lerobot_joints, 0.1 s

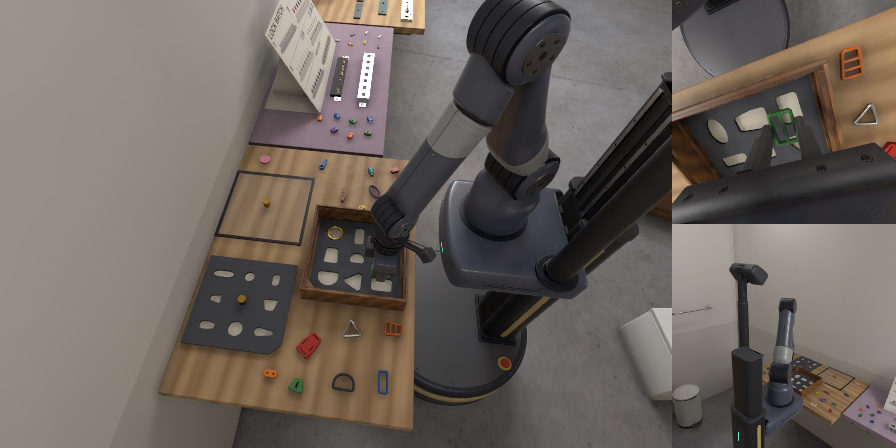R joints -33 33 118 -1 29 -143, 318 167 67, 0 -1 -100, 5 100 -1, 31. Torso joints 525. Base. Camera 382 596 871, 6 -56 -83, -99 -12 1
{"j1.pos": -33.0, "j2.pos": 33.3, "j3.pos": 118.3, "j4.pos": -0.7, "j5.pos": 28.7, "j6.pos": -143.4, "grip.pos": 28, "t1.pos": 524.9, "forward.pos": 0.0, "left.pos": 0.0, "turn_left.pos": 0.0}

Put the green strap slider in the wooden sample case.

{"j1.pos": -35.1, "j2.pos": 38.8, "j3.pos": 118.2, "j4.pos": 0.1, "j5.pos": 23.1, "j6.pos": -144.6, "grip.pos": 23, "t1.pos": 524.9, "forward.pos": 0.1, "left.pos": 0.0, "turn_left.pos": 0.0}
